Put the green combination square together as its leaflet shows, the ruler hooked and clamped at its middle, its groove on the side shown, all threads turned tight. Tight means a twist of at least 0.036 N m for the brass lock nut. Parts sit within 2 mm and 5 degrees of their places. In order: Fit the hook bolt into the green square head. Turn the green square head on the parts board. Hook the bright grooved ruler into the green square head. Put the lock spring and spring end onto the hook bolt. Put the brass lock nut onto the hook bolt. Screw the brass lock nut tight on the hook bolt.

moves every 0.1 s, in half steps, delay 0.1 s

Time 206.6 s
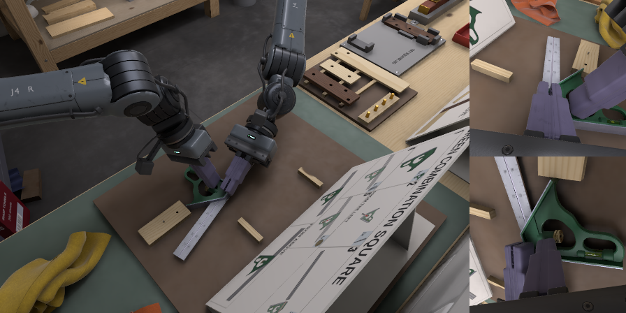C552 R492649351542589484426544550000e396578329 L498647344451540422416500554002e539578463

R468536488 L505522515
R466536484
R475528481 L506522513
R483518481 L504522511
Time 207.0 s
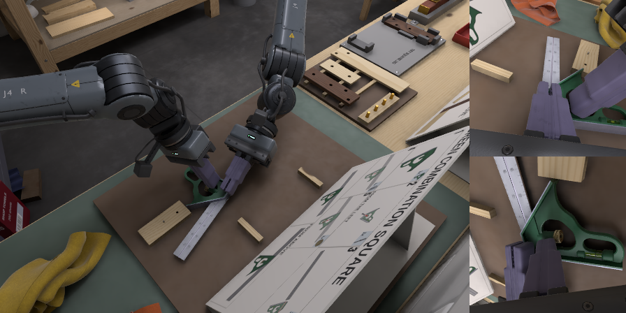C552 R492649351544588486426545550000e394577328 L498647344451539422416501553002e539578463

R487506483 L502522511
R492496486
R497496495
R511498516 L501522508
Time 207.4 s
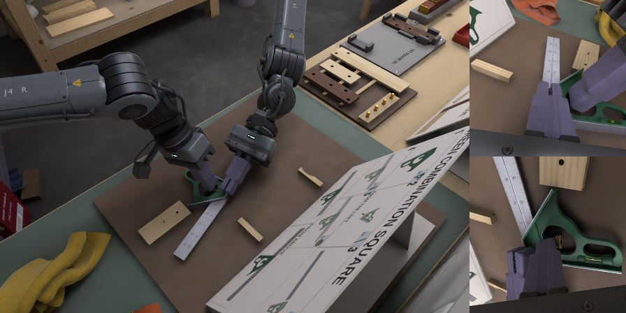C552 R491648348541590485425543550000e396576328 L498647344451539422415501553002e539578463

R505516517
R498528510
R489528504
R484534501 L502522511
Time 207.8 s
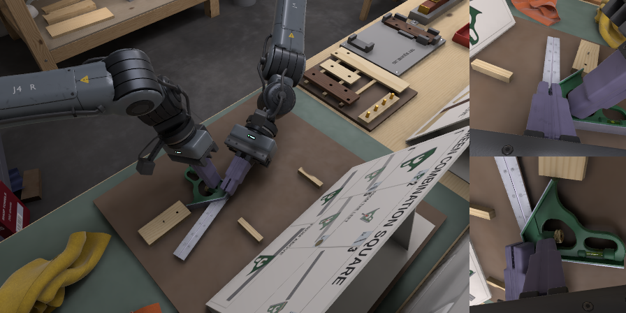C552 R493649351541590484425543550000e398577329 L498647344451539422415501553002e539578463

R478536496 L502522513
R476536489 L504522513
R472536485 L505522515
R471536480
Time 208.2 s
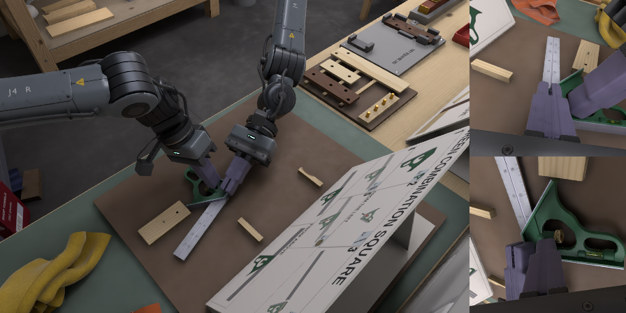C552 R492649351543589485426544550000e396577328 L498647344451539422415500553002e539578463

R475528479 L504522513
R480518478 L502522511
R479502472
R479488470
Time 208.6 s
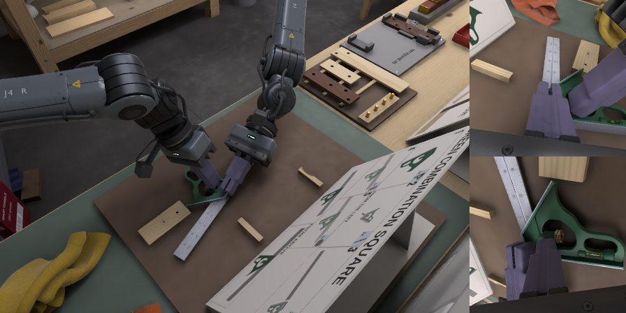C552 R491649349542590486425543550000e394577327 L498647344451539422415501553002e539578463

R494482487 L501522508
hold
hold
hold
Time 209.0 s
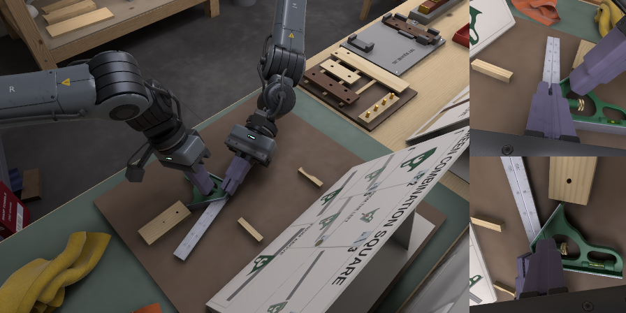C552 R489646345540590485425542550000e394575327 L498647344451539422415501553002e539578463

R512504521
R521510539
R514524533
R499536514
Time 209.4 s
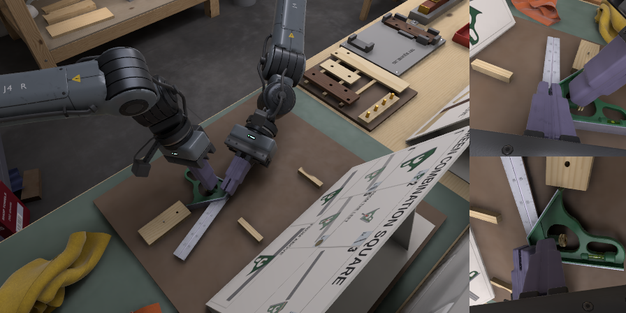C552 R492648350540590485424542550000e398577329 L498647344451539422415501553002e539578463

R489530502 L502522511
R484536499
R477538492 L502522513
R472540485e478504496 L504522513
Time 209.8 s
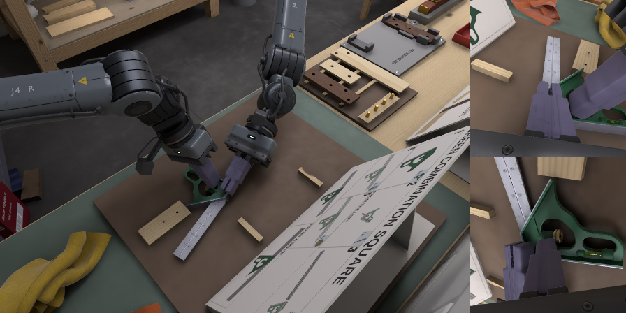C552 R492649351542589484425544550000e396578329 L498647344451540422415500553002e539578463

R471540480 L505522515
R470540476
R474530475 L506522513
R480520476 L502522511
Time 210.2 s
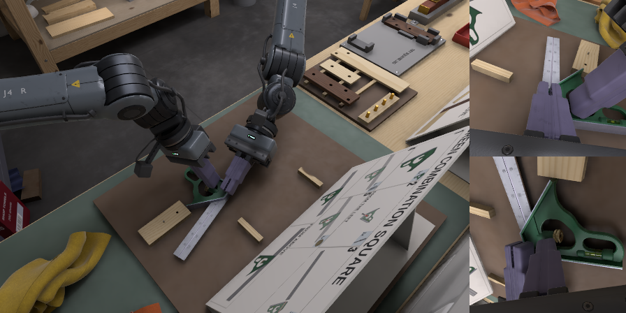C552 R492649351544589487426544550000e394577328 L498647344451539422415501553002e539578463

R486508479
R494496489
R509492508 L501522508
R513498519
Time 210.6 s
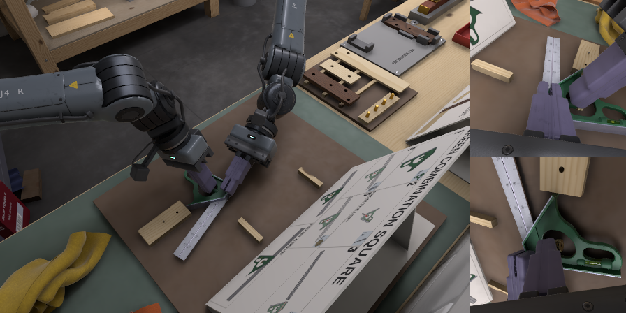C552 R491648348541590485425542550000e396576328 L498647344451539422415501553002e539578463

R503516515
R496530509
R487532506
R477536506 L502522511
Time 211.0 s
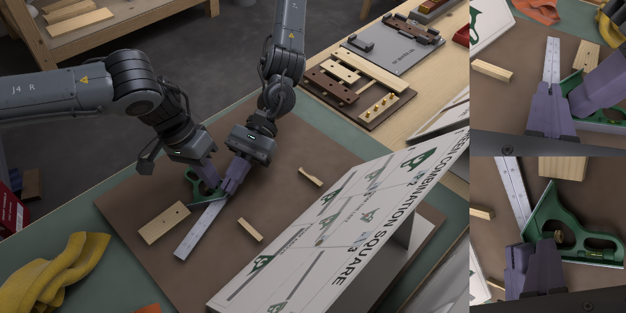C552 R492649350541590484425543550000e397577329 L498647344451540422415500553002e539578463

R472538499 L502522513
R467540492 L504524513
R464540485 L505524515
R463540481
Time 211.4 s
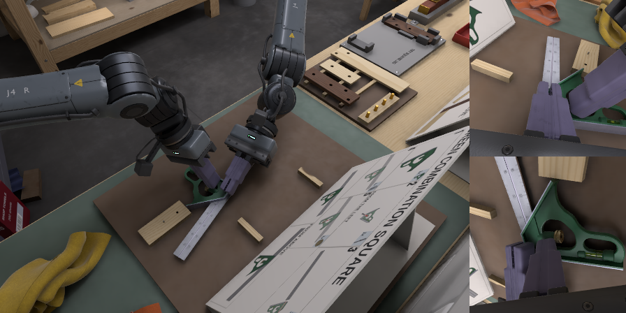C552 R492649350544589485426545550000e394578328 L498647344451539422416500554002e539578463

R471532478 L506524513
R480520478 L504524511
R485508481 L502524511
R490496486
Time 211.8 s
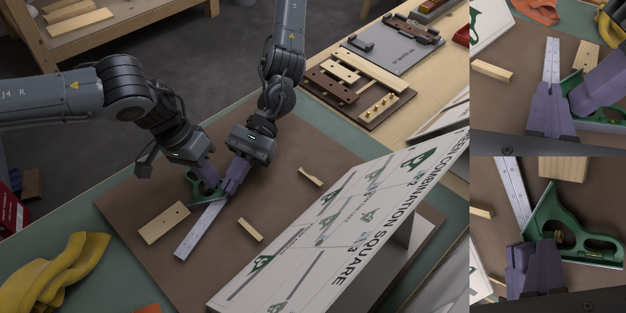C552 R492649350543589487425544550000e395577328 L498647344451539422415501553002e539578463

R495494495 L502524511
R504498509
R505518517
R498530510
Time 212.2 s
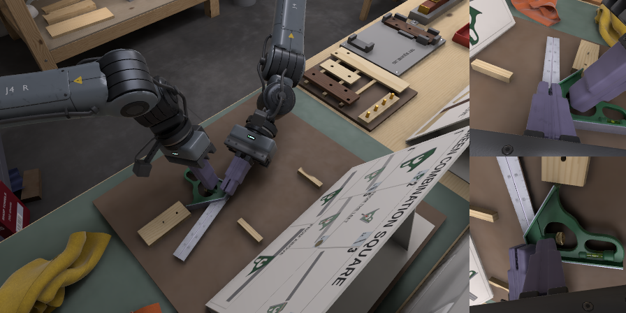C552 R492648350540590485425542550000e397577329 L498647344451539422415501553002e539578463

R489530504
R484536501 L502524511
R479538494e482506497 L504524513
R474538487 L505524515
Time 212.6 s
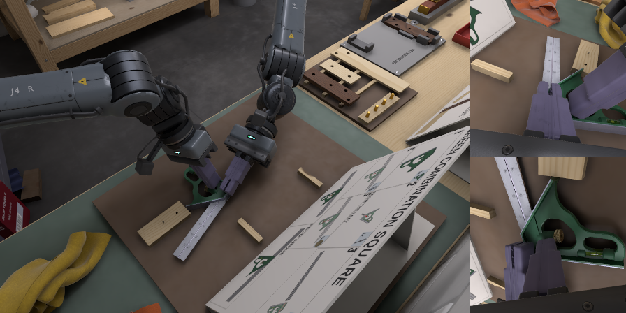C552 R492649350542589484425544550000e396577328 L498647344451539422415501553002e539578463

R471540482
R469538478 L507524518
R474530477 L505524515
R480520478 L504524513
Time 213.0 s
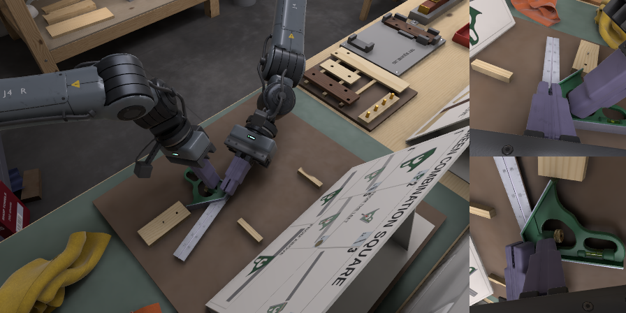C552 R492649350544589486426544550000e394577328 L498647344451539422415501553002e539579463

R485508481 L504524511
R496496491
R508492510
R513498519
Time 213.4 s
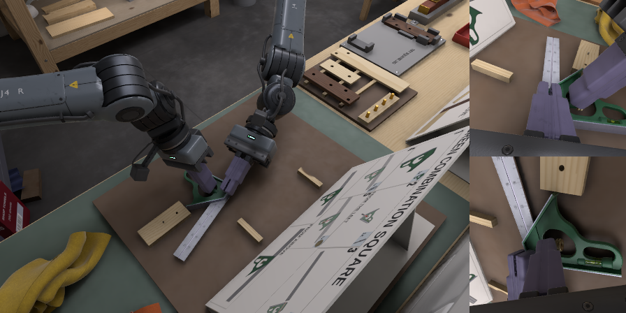C552 R491648348541590485425542550000e396576328 L498647344451539422415501553002e539578463

R503518517
R496530511
R486530508
R477536506 L504524513
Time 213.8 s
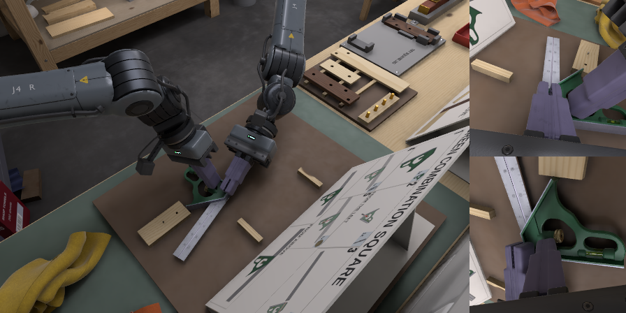C552 R492649350541590484425543550000e397577329 L498647344451539422415500553002e539578463

R472538499
R467540492 L505524515
R464540485 L507524516
R463540481 L507524518
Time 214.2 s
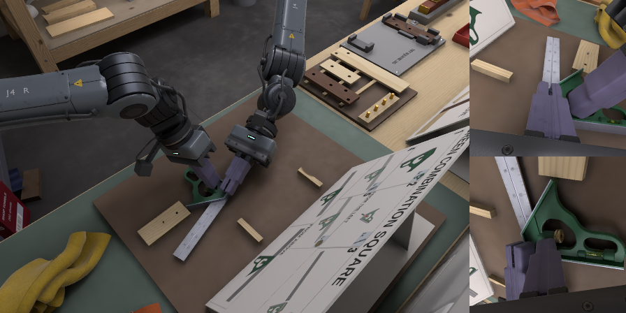C552 R492649350544589484426545550000e395577328 L498647344451539422416500554002e539578463

R471530478 L505524515
R480520478 L506524513
R487508481 L504524511
R497496493
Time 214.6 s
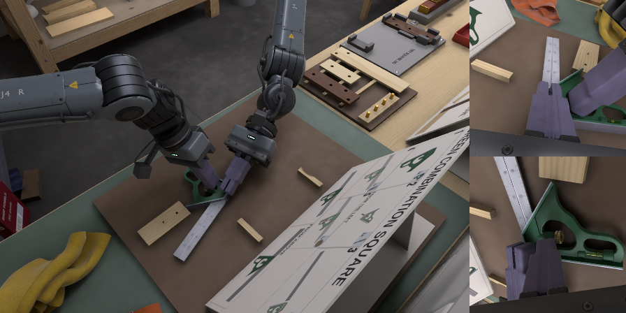C552 R491649349542590486425543550000e394577328 L498647344451539422415501553002e539578463

R507494507
R511498518
R505516517
R498530510e502506502
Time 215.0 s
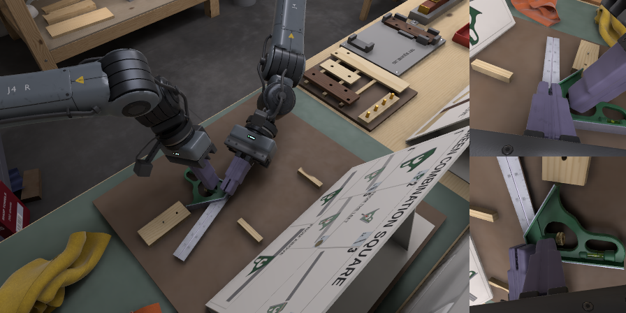C552 R492648350540590485425542550000e398577329 L498647344451539422415501553002e539578463

R489532504
R484538501 L504524513
R477540494
R474540487 L505524515
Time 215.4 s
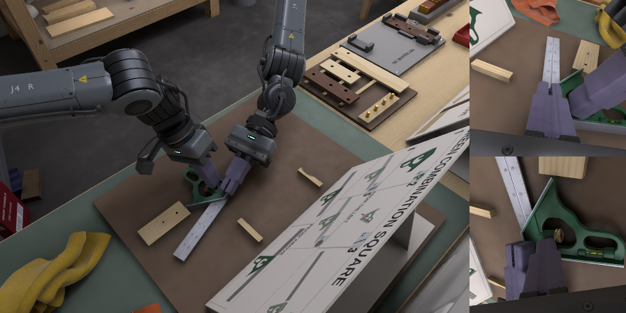C552 R493648350542589484425544550000e397576328 L498647344451539422415500553002e539578463

R471542480
R469540478 L507524518
R474532477 L505524515
R478522476 L504524513
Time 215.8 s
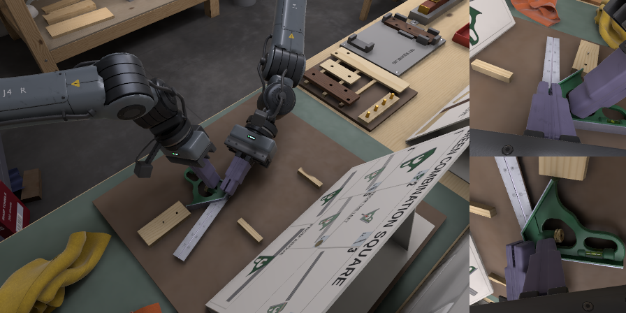C552 R492648350544589486426544550000e394577328 L498647344451539422415501553002e539579463

R481504472 L504524511
R483488472
R494484487
R500492500
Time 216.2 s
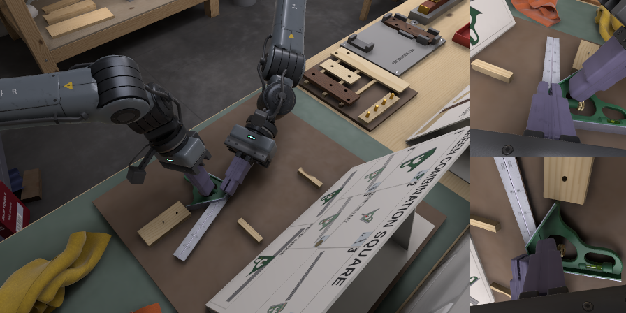C552 R489647345541590485425542550000e393575327 L498647344451539422415501553002e539578463

hold
hold
R512504521
R521510539
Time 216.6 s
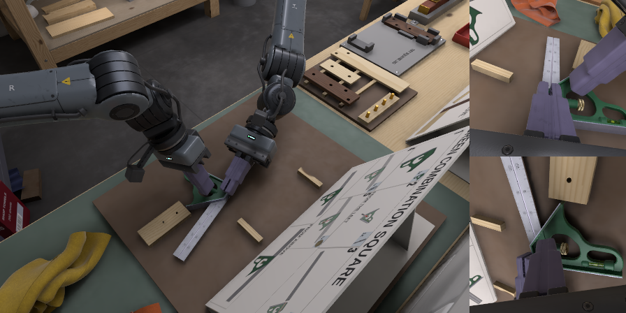C552 R489646345540590485424542550000e394574327 L498647344451539422415501553002e539578463

R515524531
R499534514
R489528504
R484534499 L504524513
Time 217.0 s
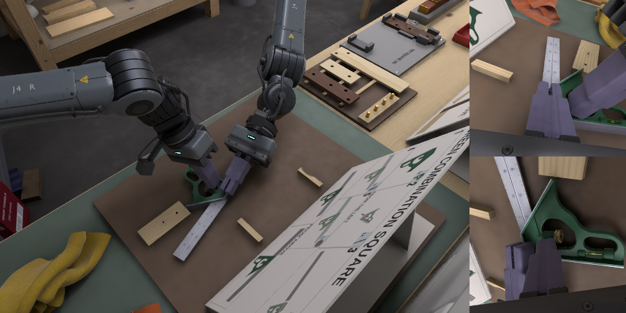C552 R492649350541590484425543550000e397577329 L498647344451539422415500553002e539578463

R479536492
R474536485 L505524515
R471536480
R470536476 L507524518
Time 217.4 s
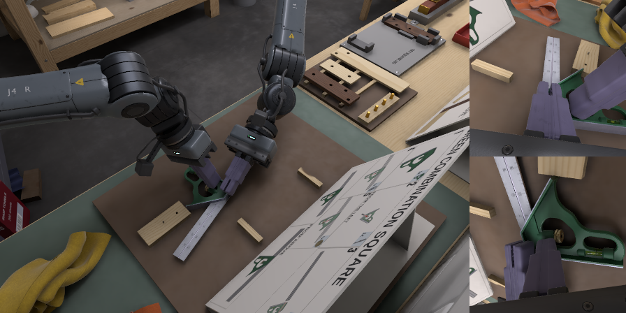C552 R492649351543589485426544550000e395577328 L498647344451539422415501553002e539578463

R476528477 L505524515
R482518476 L504524513
R489506484497502508500
R498496491 L502524511
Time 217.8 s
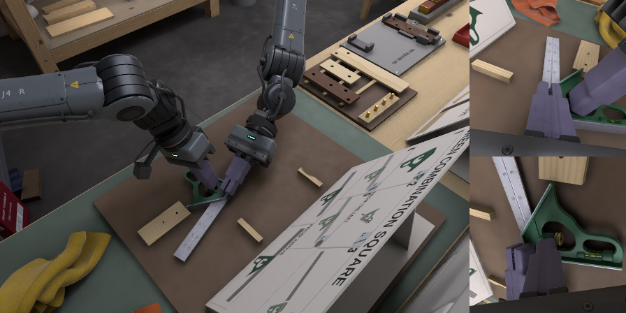C552 R491649349542590486425543550000e395577328 L498647344451539422415501553002e539579463

R507492507
R511498518
R503516515
R496528509
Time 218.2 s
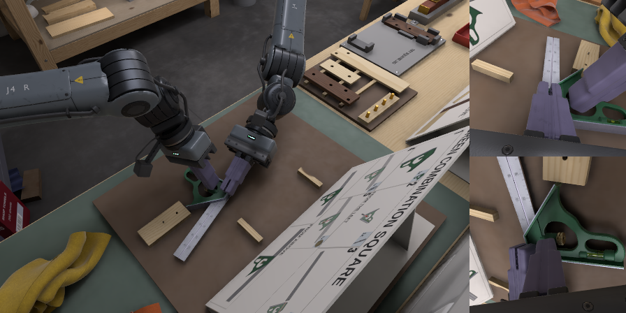C552 R492648350541590485424542550000e397577329 L498647344451539422415501553002e539578463

R487528506 L502524511
R479534504e486504497
R474534499e482504497 L504524513
R471536493 L505524515
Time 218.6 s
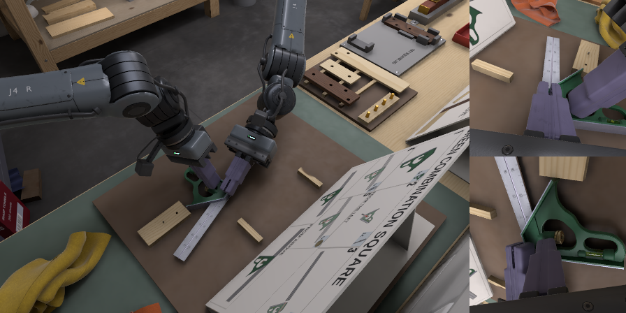C552 R492649350543589484426545550000e396577328 L498647344451539422415500553002e539578463

R468536488
R466536484 L507524518
R473528481 L505524515
R483518481 L504524513
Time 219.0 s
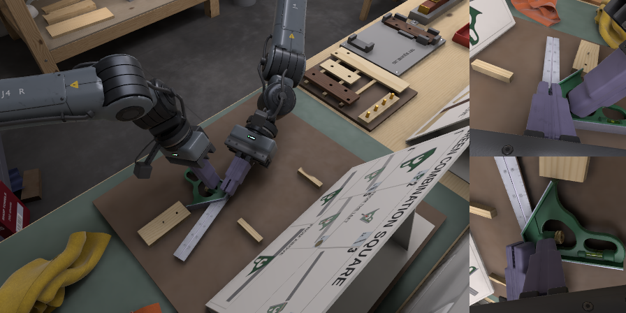C552 R492649350544588486426545550000e394577328 L498647344451539422416501553002e539579463

R492506486 L504524511
R499494494 L502524511
R507492507
R509498518
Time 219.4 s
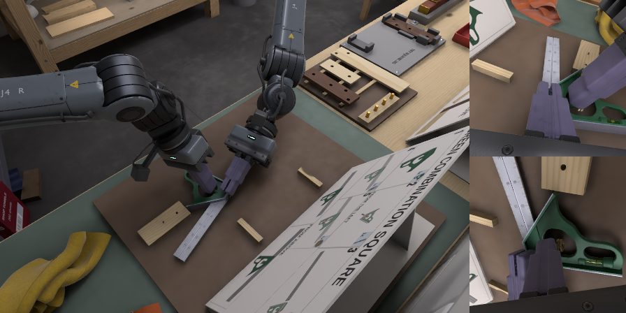C552 R491648348541590485425543550000e396576328 L498647344451539422415501553002e539578463

R503516517
R498528510
R491528504 L502524511
R484532501
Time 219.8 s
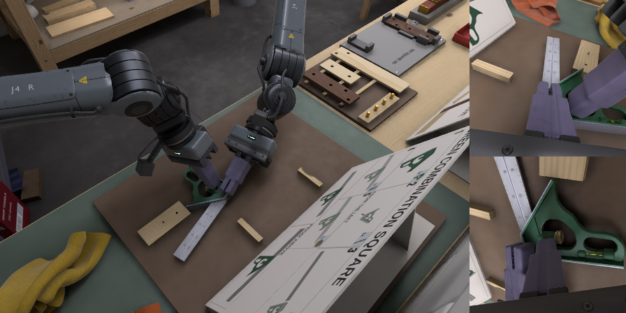C552 R492649350541590484425543550000e397577329 L498647344451539422415501553002e539578463

R481534494 L504524513
R476536489 L505524515
R475536483
R471536478 L507524518
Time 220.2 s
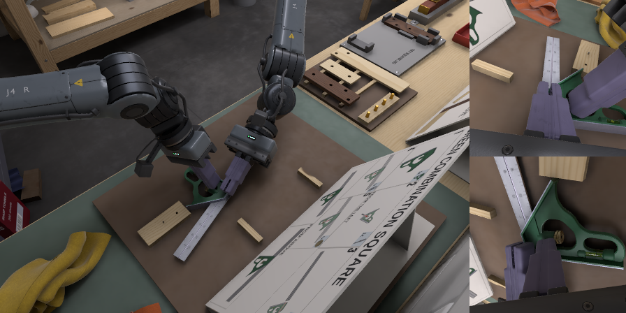C552 R492649350543589485425544550000e395577328 L498647344451539422415501553002e539579463

R477528480 L505524515
R482518478 L504524513
R487506481 L504524511
R490496486 L502524511
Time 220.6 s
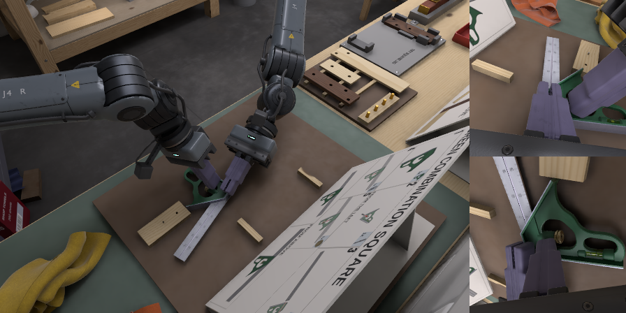C552 R492649350543589487425543550000e395577328 L498647344451539422415501553002e539579463

R495494493
R509498516
R507516518
R498528510
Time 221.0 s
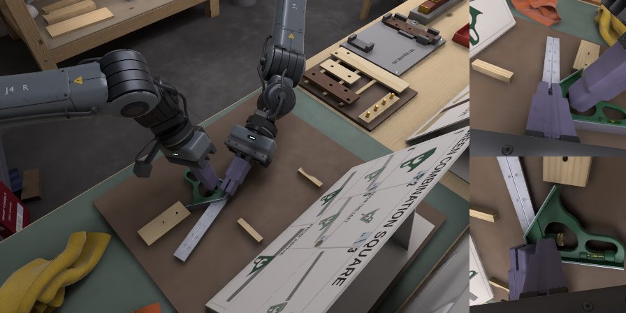C552 R492648350541590485424542550000e397577329 L498647344451539422415501553002e539578463

R491528504 L502524511
R484534501
R480534496 L504524513
R476536489e485502495 L505524515
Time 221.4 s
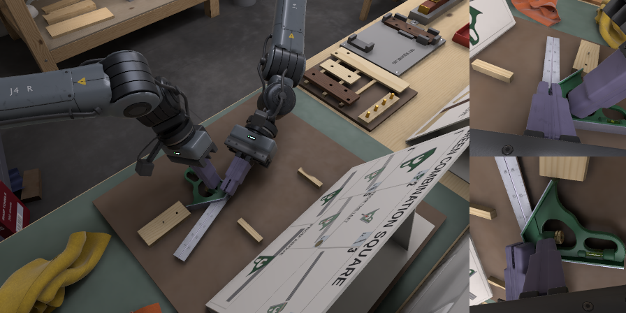C552 R492649350542589484425544550000e396577328 L498647344451539422415501553002e539578463

R474536485e485502495
R471536480 L507524518
R477528480 L505526515
R482518478 L504526513
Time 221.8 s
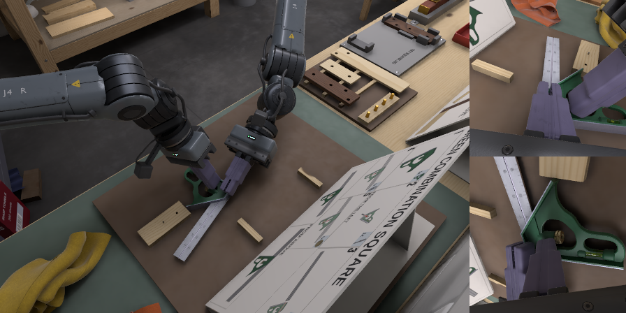C552 R492649350544589486425544550000e394576327 L498647344451539422415501553002e539579463

R482502474 L504526511
R483486472 L502526511
R494482487
hold
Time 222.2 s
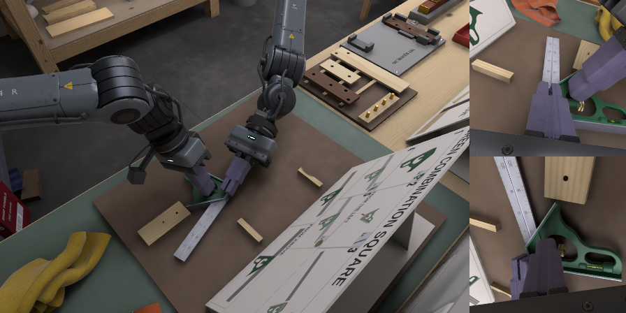C552 R489647345541590485425542550000e393574326 L498647344451539422415501553002e539579463

R500500502
hold
hold
hold
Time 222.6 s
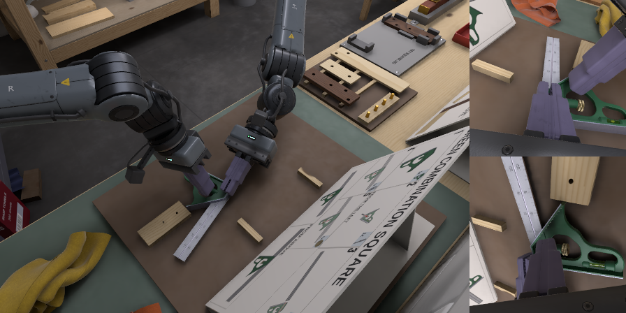C552 R489646345540590485424542550000e393574326 L498647344451539422415501553002e539579463

R512504523 L502522511
R523510539
R516524534
R499534514
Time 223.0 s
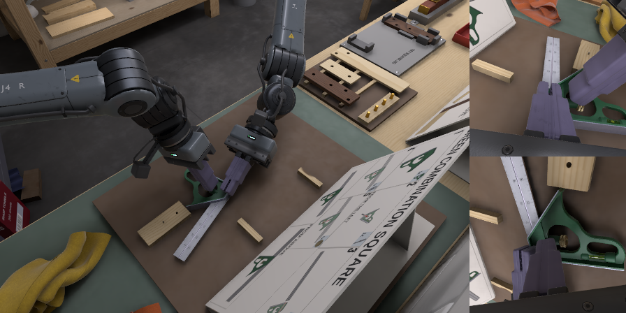C552 R493648350540590485424542550000e398576329 L498647344451539422415501553002e539579463

R489530504
R482530501 L504520513
R479530494
R474532489 L505520515
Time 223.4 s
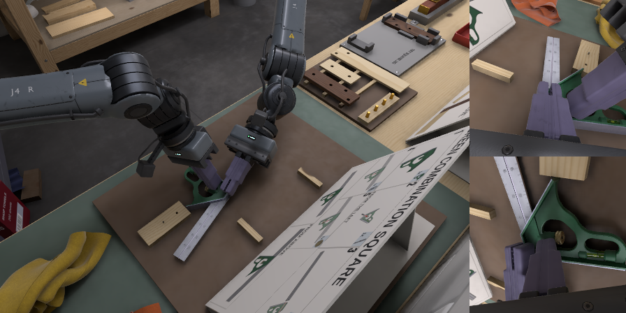C552 R493649350542589484425544550000e397577328 L498647344451539422415501553002e539578463

R471532482501500506500
R471530480 L507522518
R475522481 L505522515
R481512482 L504522513
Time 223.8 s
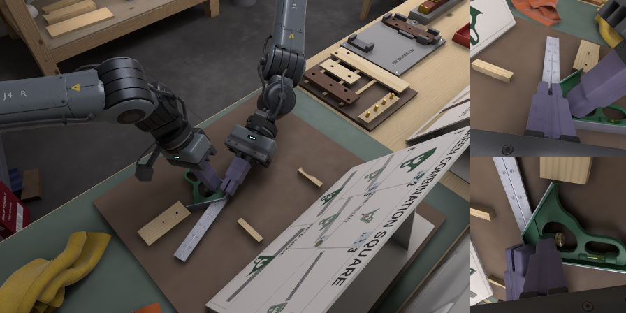C552 R493649349544589487425544549000e394577328 L498647344451539422415501553002e539579463

R486500485 L504522511
R492490490
R504492509 L502522511
R511496518
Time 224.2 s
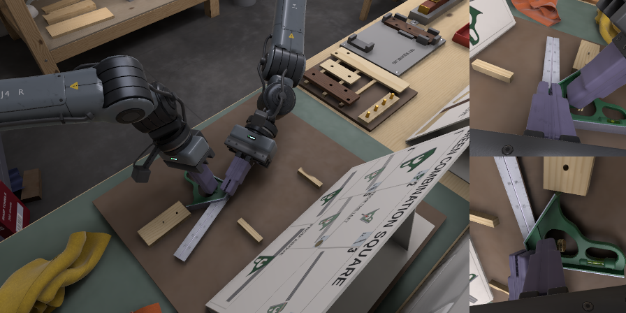C552 R491649347541590485424542550000e395576328 L498647344451539422415501553002e539578463

R505514515
R496528509e503506505
R487528506
R479530504 L502522511
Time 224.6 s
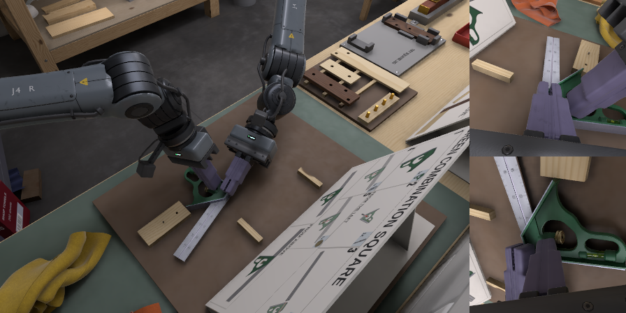C552 R493649350541590485425543550000e397576328 L498647344451539422415501553002e539578463

R474530499 L504522513
R471530493 L505522515
R468530488
R466530484 L507522518
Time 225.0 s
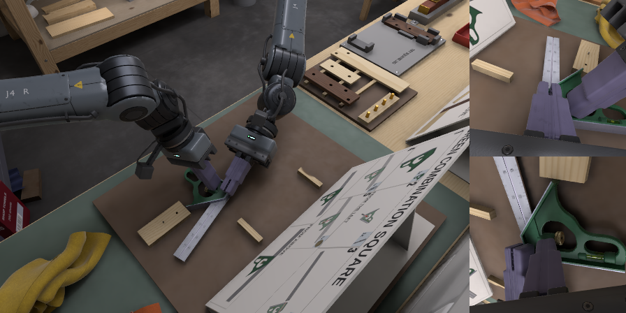C552 R493649350544589485425545549000e395577328 L498647344451539422415500553002e539579463

R475522481 L505522515
R483512481 L504522513
R489500484 L504522511
R492490488
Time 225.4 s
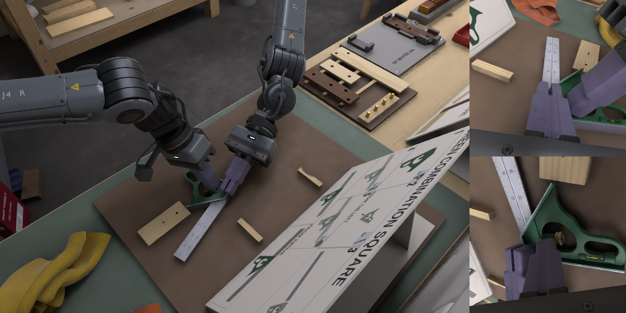C552 R492649349543590487425543550000e395576328 L498647344451539422415501553002e539579463

R498492500 L502522511
R511498518
R505516517
R496530509
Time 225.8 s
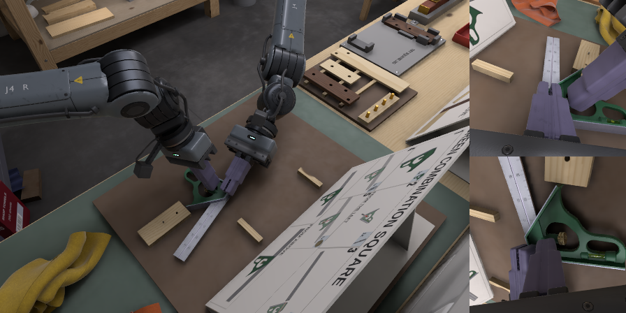C552 R493648350541590485424542550000e398576329 L498647344451539422415501553002e539578463

R491526504
R484528501 L502522511
R480530496 L504522513
R476530489 L505522515
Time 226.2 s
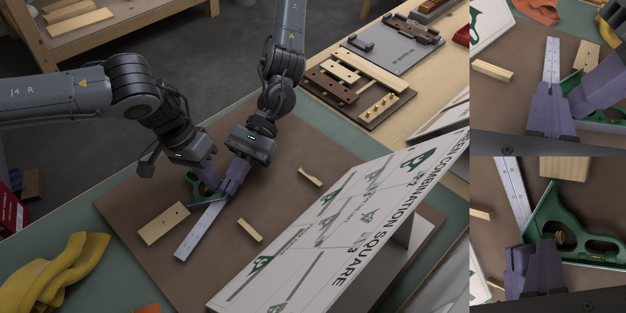C552 R493649350542589485425544550000e396577328 L498647344451539422415500553002e539578463

R472530485
R471530480 L507522516
R475522479 L505522515
R482512478 L504522511
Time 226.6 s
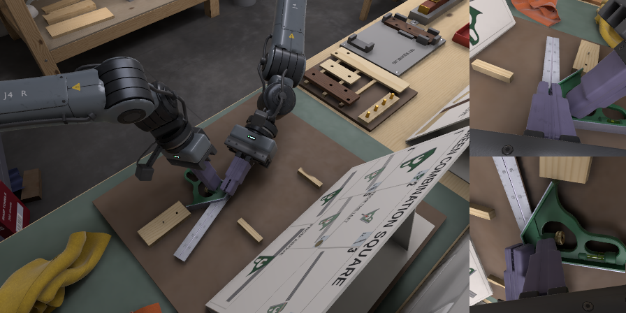C552 R493649350544589487425544549000e394577328 L498647344451539422415501553002e539579463

R480496474
R482484474
R494482487 L502522509
R500492498
